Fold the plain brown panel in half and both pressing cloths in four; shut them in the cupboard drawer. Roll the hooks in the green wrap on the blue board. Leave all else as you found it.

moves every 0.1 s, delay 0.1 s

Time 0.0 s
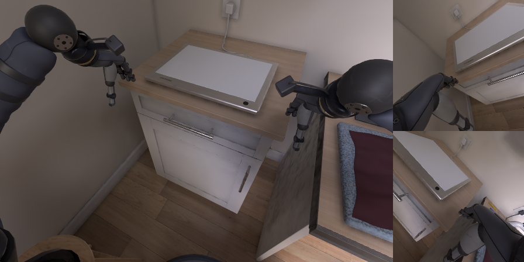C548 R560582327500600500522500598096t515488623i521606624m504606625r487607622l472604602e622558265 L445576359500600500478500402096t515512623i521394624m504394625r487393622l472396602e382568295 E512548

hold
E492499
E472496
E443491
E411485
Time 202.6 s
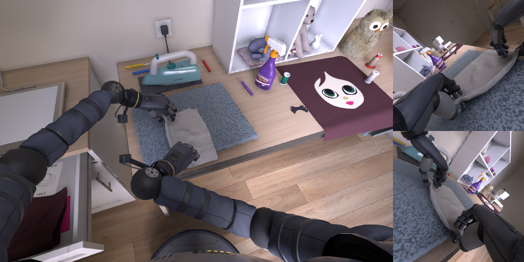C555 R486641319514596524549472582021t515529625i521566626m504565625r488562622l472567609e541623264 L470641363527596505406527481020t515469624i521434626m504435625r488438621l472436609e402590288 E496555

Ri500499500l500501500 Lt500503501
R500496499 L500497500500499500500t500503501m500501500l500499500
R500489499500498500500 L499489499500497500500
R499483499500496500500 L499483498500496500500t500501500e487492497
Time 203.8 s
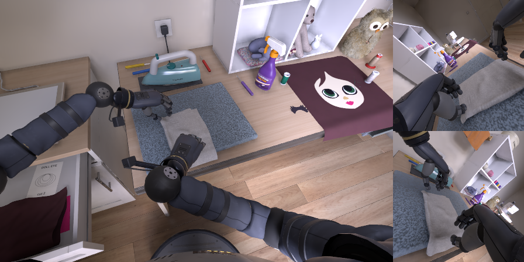C555 R491627319509595531529468590022t515528624i521565626m504566625r488566621l473568609e549624264 L468627356528595515414532460022t515472625i521434625m504435625r487434622l473432609e388585279 E496555

R520494503506487499500 L498494478503485495500
R519494503505487499500 L499494478503486495500
R520494502505487500500 L500494478503486495500
R520494502506487500500 L499493478503486495500
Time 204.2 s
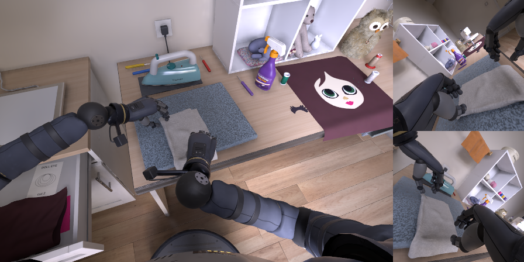C555 R499624321503592540511460591022t515528624i521565626m504566625r488566621l473568609e566623264 L467624347531592526427540445022t515472625i521434625m504435625r487434622l473432609e379584268 E496555

R520494502506487499500 L499493478503486496500
R520493503505487499500e547482502 L499494479503486496500
R520493503505487500500e548478502 L499494480503485495500
R520497503506486500500t500499500i500501500r500501500l500501500 L502497478504485496500t500501500m500499500r500499500l500499500
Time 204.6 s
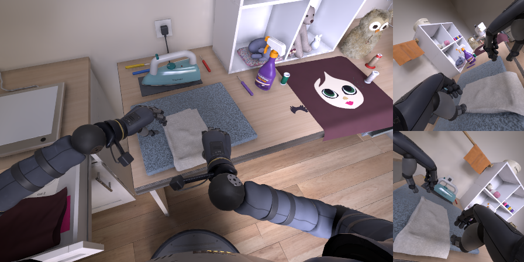C555 R508621322495588547493453588022t515528624i521565626m504566625r488566621l473568609e585618264 L467621338531588536442548433022t515472625i521434625m504435625r487434622l473432609e377592254 E496555

R519502502506486501500 L508502475505486497500
R519505501505486502500t500498500i500502500m500501500r500502500l500502500 L512506473505486498500t500502500i500499500m500498500r500498500l500498500
R518506500505485503500 L513507473505485499500r500499500
R518507501505485503500t500498500i500502500m500502500r500502500l500502500 L514507473505485499500i500498500m500498500r500498500l500498500
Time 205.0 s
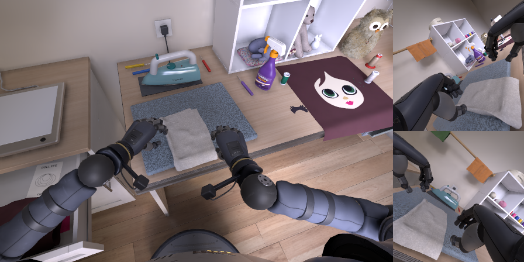C555 R515622323484584552476445580024t515527624i521567626m504566625r488568621l473569609e606606261 L470622328526584548460555426025t515473625i521434625m504433625r487432622l473431609e387607236 E496555

R519506502505485503500 L514507473506485498500r500499500
R518506502505485503500t500498500i500502500m500502500r500502500l500502500 L514507472506485498500t500502500i500498500m500498500r500498500l500498500e557520440
R518506501505485503500r500501500 L514507472505485499500e561510439
R518506501506485503500t500498500i500502500m500502500r500502500l500502500 L514506473505486499500t500503500i500498500m500498500r500498500l500498500
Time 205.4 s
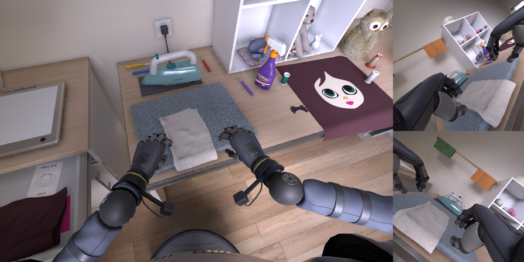C555 R523624324467578553460438567029t515525624i521569626m504569625r488570621l473572609e624587254 L476625315515578560481562424029t515475625i521431625m504431625r487430622l473428609e415620206 E496555

R518506502506485503500r500501500 L513507473506485499500e566489439
R514506500503488502500 L511506479504488499500e549486455
R507504499501494500500 L506503490502495500500
hold
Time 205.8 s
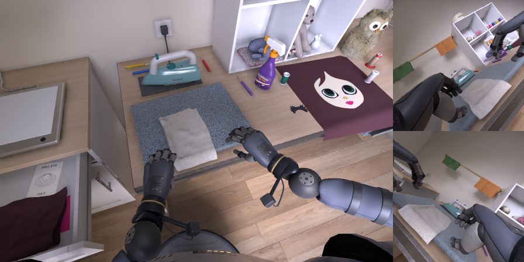C555 R529627324456574551452433557031t515524624i521570626m504570625r488571621l473573609e627582249 L480626307507575566494566426032t515477625i521430625m504430625r487429622l473427609e434616189 E496555

L498501501
hold
hold
R491499513497500498500e496501521
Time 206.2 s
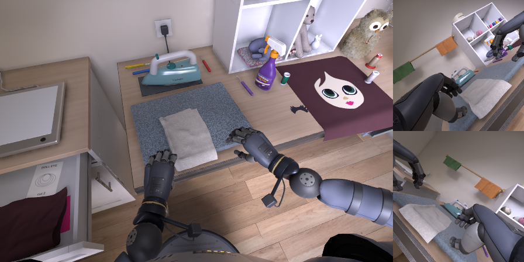C555 R529627324457574551451433556031t515524624i521571626m504570625r488571621l473573609e628582249 L480627307506574566494567426032t515477625i521430625m504430625r487429622l473427609e435616187 E496555

R482499527494501496500e491502540 L500500500
R478498534493501494500e486500549
R477499533492501493500e484496550
R477498533492501493500
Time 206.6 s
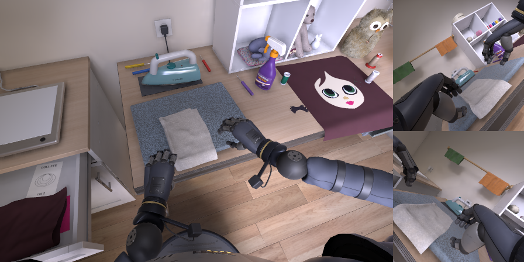C555 R522627334462581545448441562031t515523624i521571626m504570625r488571621l473573609e624582262 L480626307506574566494567426032t515477625i521430625m504430625r487429622l473427609e435616187 E496555

R477498533492501493500
R477498534492501494500
R477499534492501494500
R480501529494501495500
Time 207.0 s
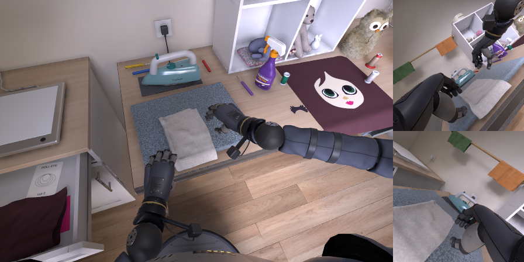C555 R512627349471589535444454569031t515523624i521571626m504570625r488571621l473573609e615579283 L480627307506574566494567426032t515477625i521430625m504430625r487429622l473427609e435616187 E496555

R483504522496501496500
R485507518497501497500e480496521
R485507518497501498500
R485507519497501498500
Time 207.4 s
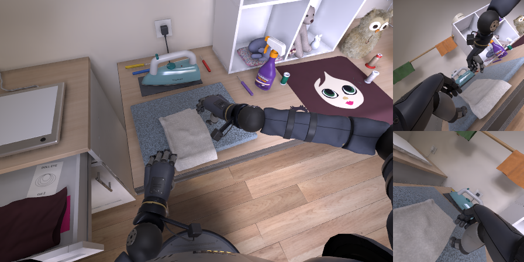C555 R505629358477593530442462572031t515523624i521571626m504570625r488571621l473573609e604577295 L480627307506574566494567426032t515477625i521430625m504430625r487429622l473427609e435616187 E496555

R485507518496501497500
R485507518497501497500
R484507518497501498500
R484507518497501498500
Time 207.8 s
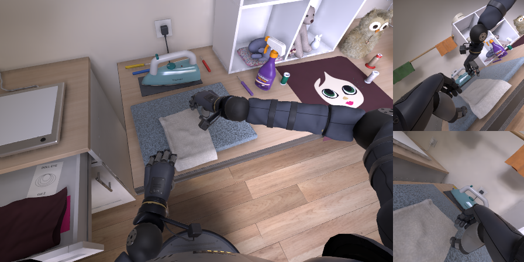C555 R499633366480595525442468575031t515523624i521571626m504570625r488571621l473573609e595576303 L480627307506574566494567426032t515477625i521430625m504430625r487429622l473427609e435616187 E496555

R485506519497501497500
R485507519497501497500
R486507518497501497500
R490508512
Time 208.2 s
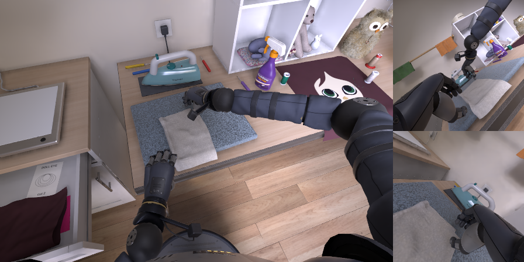C555 R492636374484597520442474577031t515523624i521571626m504570625r488571621l473573609e585574309 L480627307506574566494567426032t515477625i521430625m504430625r487429622l473427609e435616187 E496555

R496508504
R500508500e497501501
R500507500e497501501
R498505500500500500500e497502500
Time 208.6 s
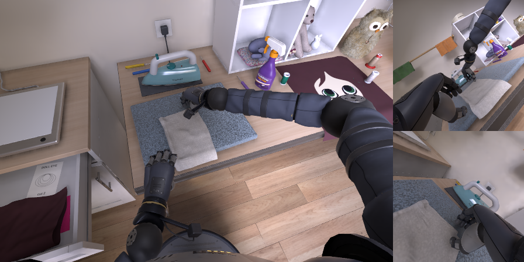C555 R491639376486597520442475578031t515523624i521571626m504570625r488571621l473573609e579574311 L480627307506574566494567426032t515477625i521430625m504430625r487429622l473427609e435616187 E496555

R496503500
R494501500
R494501500
R494501500
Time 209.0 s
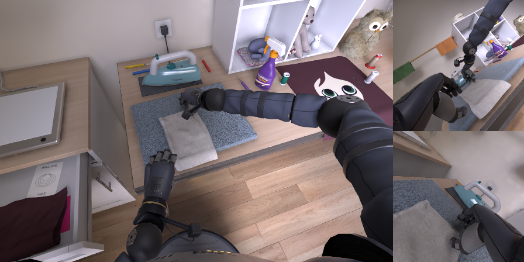C555 R489640376486597520442476578032t514523624i521571626m504570625r488571621l473573609e578575312 L480627307506574566494567426032t515477625i521430625m504430625r487429622l473427609e435616187 E496555

R493501501
R493501501
R494501501t502500501
R496501500
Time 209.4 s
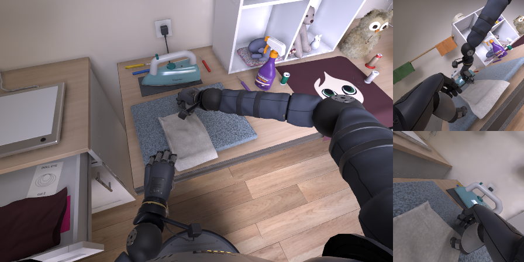C555 R486640377486597519442476578032t514523624i521571626m504570625r488571621l473573609e575575312 L480627307506574566494567426032t515477625i521430625m504430625r487429622l473427609e435616187 E496555

R498501500
R499501500
Rt503500500
hold
R499493500t503500499
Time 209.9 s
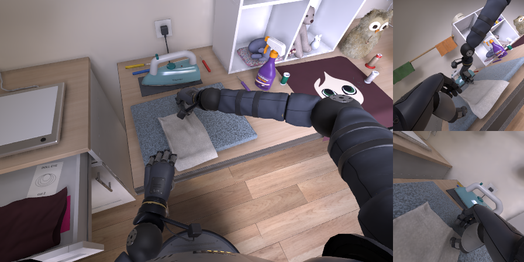C555 R486640377486597519442476578032t515523625i521571626m504570625r488571621l473573609e575575312 L480627307506574566494567426032t515477625i521430625m504430625r487429622l473427609e435616187 E496555

R500484499t502499499i500501500m500501500r500501500l500501500 Li500499500m500499500r500499500l500499500
R507482489501499501500t500499500 L501500501499500500500
R516488476502498503500t498498500i500502500m500502500r500502500l500502500 L502501501498500500500t500501500i500498500m500499500r500499500l500499500e493505509
R522492469504497503500m500502500 L503502501497500500500e490507512
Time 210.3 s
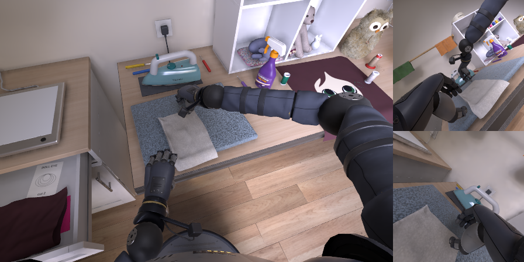C555 R488635373485597520441475577033t517522624i521571626m504571625r488572621l473574609e578573312 L480627307506575566494566425033t515477625i521429625m504429626r487428622l473426609e435616188 E496555

R523494467504497503500t499498500i500502500m500502500r500502500l500502500 L502502502497500501500t500502500m500499500r500499500l500499500e490506512
R521493467503497503500m500502500r500502500 L501502502497500501500i500499500e491505512
R521494467503497503500t500498500i500502500m500502500r500502500l500502500 L501502502497500500500m500498500r500499500l500498500e492505512
R521494467503497503500t500498500m500502500r500502500 L502502502497500500500t500501500i500499500r500499500e495504510
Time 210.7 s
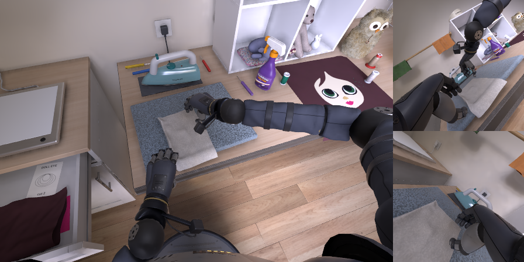C555 R496631359479595525439468573038t515521624i521574626m504574625r488574622l473576609e594576304 L481628308506578562493563422036t515479625i521428625m504428626r487427622l473425609e431618193 E496555

R522494467503497503500t500498500i500502500l500502500 L502502502498500500500t500502500i500499500r500498500
R522494467503497503500t500498500i500502500m500502500r500502500l500502500 L502502502498500500500i500498500m500499500l500499500
R521494467503497503500t500498500 L502502503497500500500l500499500
R515500471503498503500e521502476 L503504504496500501500m500499500r500499500l500499500e501505511
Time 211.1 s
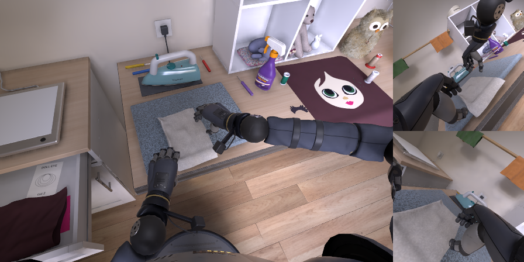C555 R506628345474592529438461568042t515518624i521576626m504576625r488576622l473578609e607577293 L482629309506580560493560420039t515480625i521426625m504426626r487425622l473424609e430620196 E496555

R507508476502499502500 L504508505496500501500t500501500i500499500m500499500l500498500e499506515
R503512478501499502500 L505509507496499500500e499507517
R502512479501499502500 L505510507495499500500t500502500i500499500m500499500r500499500e499506517
R503512479502500501500 L506510506495500500500e500506517
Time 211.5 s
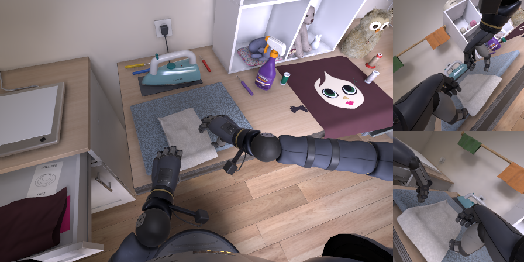C555 R509631335470590531438457566044t515517624i521576626m504576625r488577622l473579609e614580283 L484632311505584555494555417041t514481625i521425625m504425626r487425622l473422609e430622201 E496555

R502512478502500501500 L506509506495500500500i500499500m500499500r500499500e500505517
R502512478502499502500 L505509507495499501500e500505518
R502512479 L505510507496499501500e500504517
R502511486501499501500 L504510505497500500500e497503513
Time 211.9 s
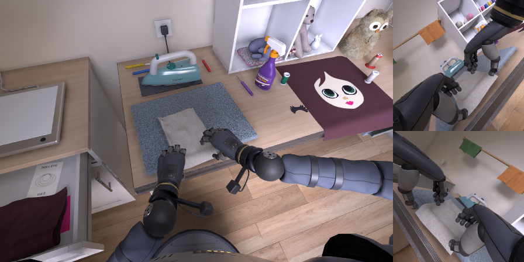C555 R510637326468589533439454564044t515517624i521576626m504576625r488577622l473579609e616585276 L486637314504587548494548413043t514482625i521424625m504424626r487424622l473422609e430625209 E496555

R501509495 L501508502e493501509
R500508501 L499507501e493500505
R499507502 L499507501e497500501
R499507501 L499507501e499500499
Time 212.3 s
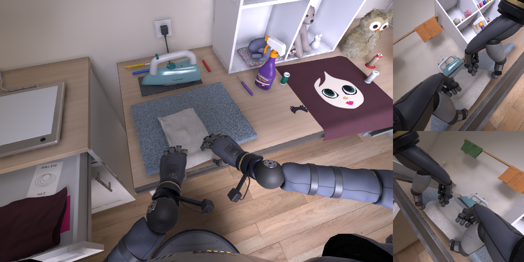C555 R510640324467588534439453563044t515517624i521576626m504576625r488577622l473579609e616588272 L486641315504588547494547412044t514482625i521424625m504424626r487424622l473422609e428625213 E496555

R500508500 L500507500e499500499
R500507500 L500507500e499500499
R499507501 L500507500e500499499
R499505501 L499505501e500499500
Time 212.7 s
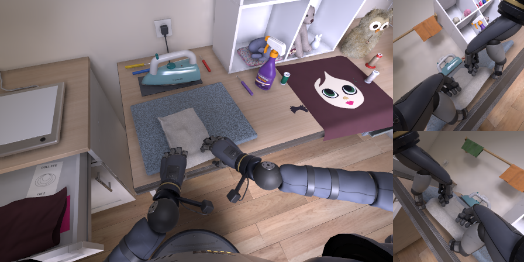C555 R510643324467588534439453563044t515517624i521576626m504576625r488577622l473579609e615589272 L486643315504588547494547412044t514482625i521424625m504424626r487424622l473422609e427625213 E496555

hold
Lt501500500
hold
Rt500500501i500498500m500498500r500498500l499499500 Lt500499500i500502500m500501500r500501500l500501500
R500501501501500501500t500504500i500497500 L500501501501500500500
R499501502502500502500t501509499i500494499m500497499r500497500l500497500 L500501501503500500500t500497500i500502500m500503500r500503500l500502500
